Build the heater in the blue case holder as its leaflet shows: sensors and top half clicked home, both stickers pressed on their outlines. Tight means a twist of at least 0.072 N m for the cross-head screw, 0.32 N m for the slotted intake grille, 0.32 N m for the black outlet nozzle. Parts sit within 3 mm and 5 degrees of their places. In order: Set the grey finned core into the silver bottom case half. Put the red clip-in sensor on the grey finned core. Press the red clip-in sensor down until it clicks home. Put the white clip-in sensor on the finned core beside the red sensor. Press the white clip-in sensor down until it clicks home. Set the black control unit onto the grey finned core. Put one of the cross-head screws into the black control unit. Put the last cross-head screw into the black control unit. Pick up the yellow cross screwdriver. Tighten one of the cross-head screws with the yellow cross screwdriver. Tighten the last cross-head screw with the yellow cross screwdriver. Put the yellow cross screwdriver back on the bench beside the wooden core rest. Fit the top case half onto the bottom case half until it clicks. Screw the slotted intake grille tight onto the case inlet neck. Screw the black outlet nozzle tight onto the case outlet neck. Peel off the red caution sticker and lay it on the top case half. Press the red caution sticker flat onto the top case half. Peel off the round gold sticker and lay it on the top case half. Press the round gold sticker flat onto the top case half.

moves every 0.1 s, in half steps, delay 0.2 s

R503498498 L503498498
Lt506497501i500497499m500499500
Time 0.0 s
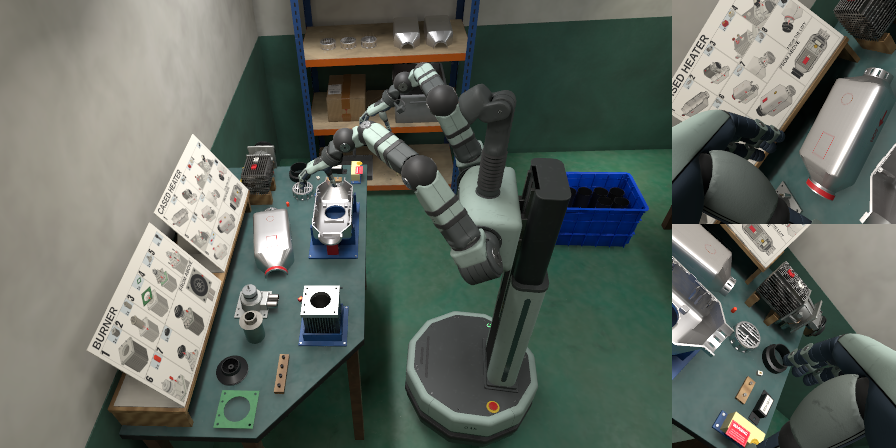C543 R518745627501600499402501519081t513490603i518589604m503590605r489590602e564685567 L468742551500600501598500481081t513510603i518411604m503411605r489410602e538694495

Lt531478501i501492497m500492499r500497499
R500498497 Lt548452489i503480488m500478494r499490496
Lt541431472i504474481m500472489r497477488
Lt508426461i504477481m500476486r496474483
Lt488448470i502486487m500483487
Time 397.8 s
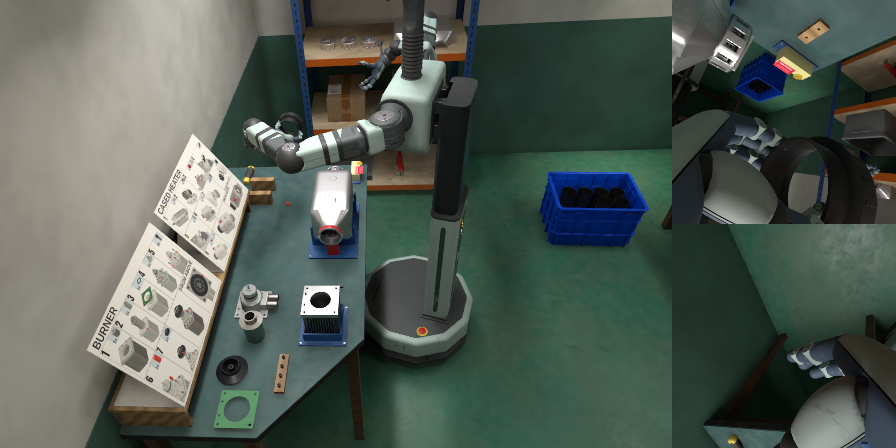C543 R509764774403503476503600500081t513481599i517595602m503599600r489599597e576692732 L437745637517501598427433513069t513502605i518422605m503420605r490424602e452710542

R504490489502500499500i501503497 B480525506
Ri501503497 B475532507
Ri500503497 B470538508
Ri500503497 B466543509
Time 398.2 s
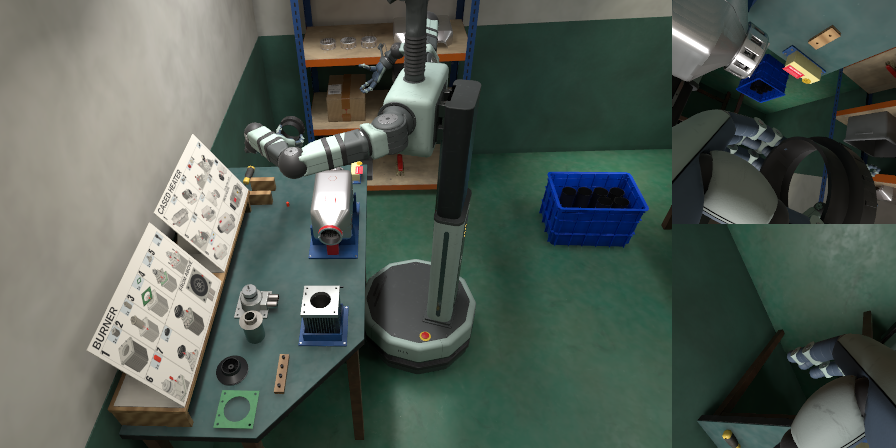C543 R510764764403504475504600501081t513481599i517595602m503599600r489599597e577691720 L440745625516501599427433513069t513502605i518422605m503420605r490424602e457710527

Ri500503497 B463547511
Ri500503497 B460550511
Ri500503497 Lt499479501r500504500 B458552512
Ri500503497 B457554512
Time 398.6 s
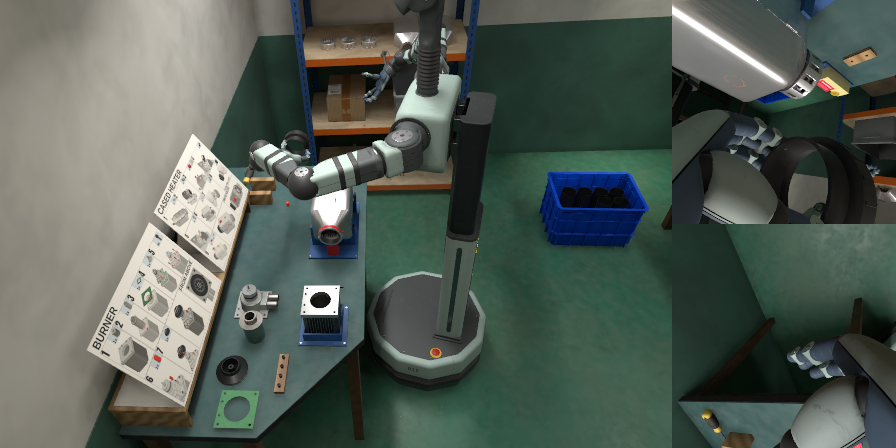C543 R513764738404504472504600501081t513481599i517595602m503599600r489599597e581692696 L447745598513501599426433510069t513502605i518422605m503420605r490424602e467710500

Ri500503497 B457554512
Ri501503497 B458554512
Ri501503497 B459552512
Ri500503497 B461549511
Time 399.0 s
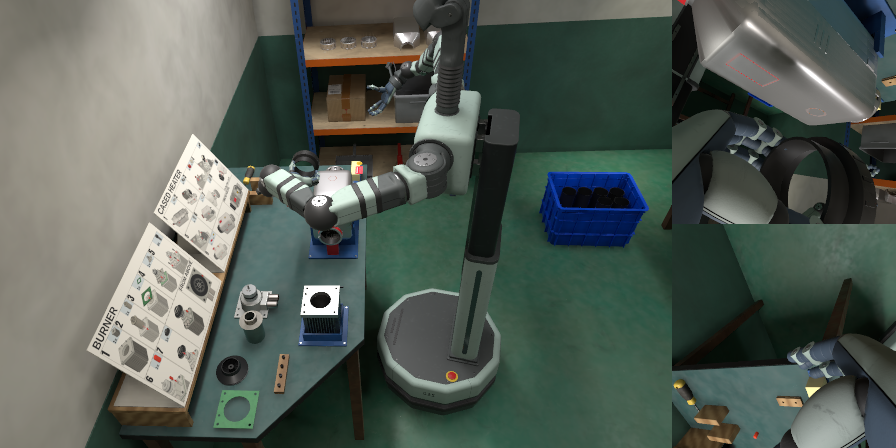C543 R518764708405504468504600501081t513481599i517595602m503599600r489599597e587692669 L456745565510501600426433508069t513502605i518422605m503420605r490424602e480710468

R502498499i500503497 B464544510
Ri500503497 B469540509
Ri500503497 B473535508
Ri500503497 B478529506
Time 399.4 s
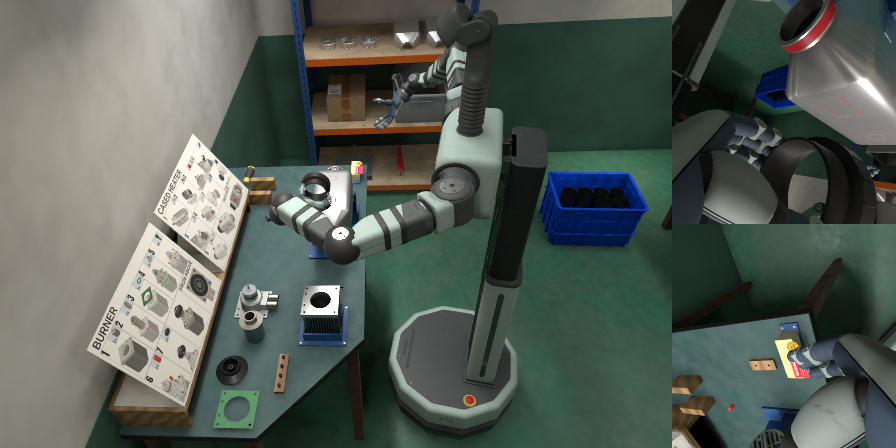C543 R522764681406504465504600501081t513481599i517595602m503599600r489599597e593692646 L466745536506500600426433505069t513502605i518422605m503420605r490424602e492710442

Ri500503497 B483521505
Ri501503497 B489514503
Ri501503497 B494507501
Ri500503497
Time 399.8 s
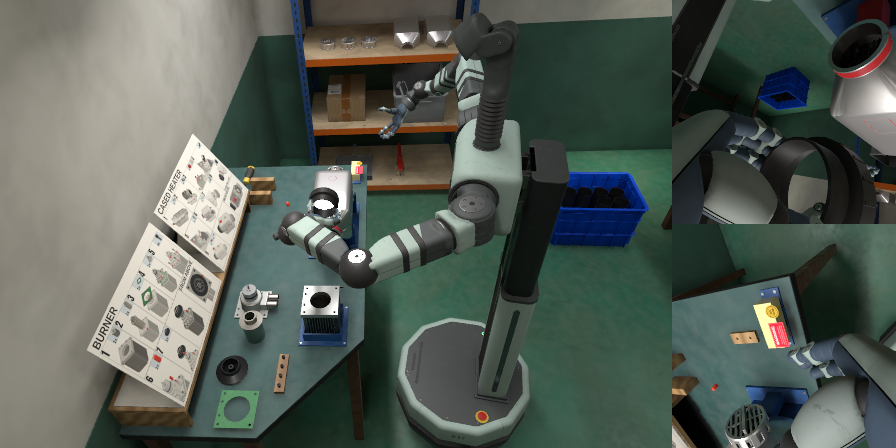C543 R525764666407504464504600501081t513481599i517595602m503599600r489599597e596692634 L471745521505500600426433504069t513502605i518422605m503420605r490424602e498710429

Ri500503497
Ri500503497
Ri500503497
Ri500503497
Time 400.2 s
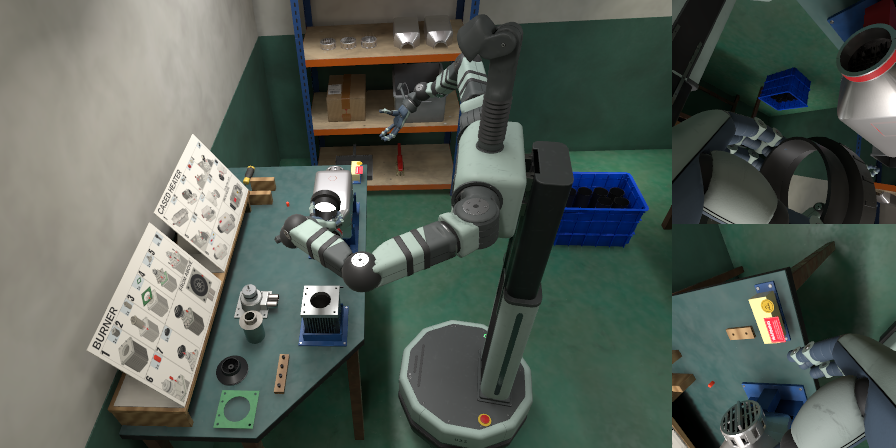C543 R526765666407504464504600501081t513481599i517595602m503599600r489599597e596692634 L471745521505501600426433504069t513502605i518422605m503420605r490424602e498710429

Ri500503497
Ri500503497
Ri501503497
Ri501503497
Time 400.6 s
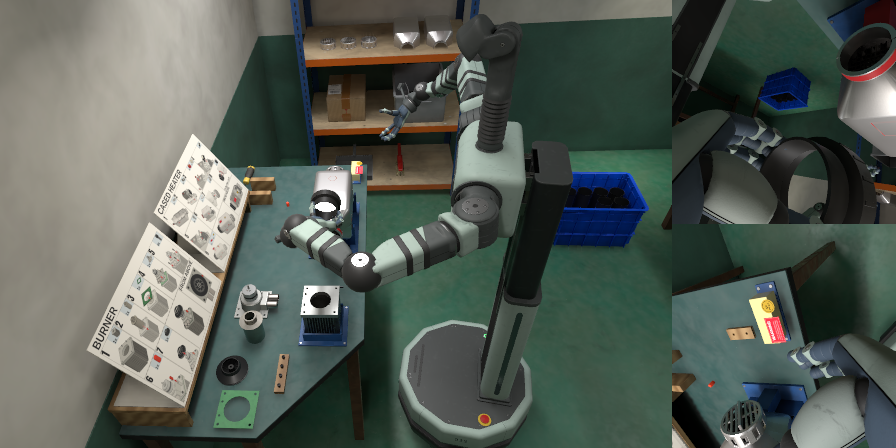C543 R526764666407504464504600501081t513481599i517595602m503599600r489599597e596692633 L472745520505500600426433504069t513502605i518422605m503420605r490424602e498710429

Ri500503497
R502500496i500503497 L502502496
R502510496i500503497e500516500 L502512496e498514504
R503526498i500503497e500530500 L503528498e498530504
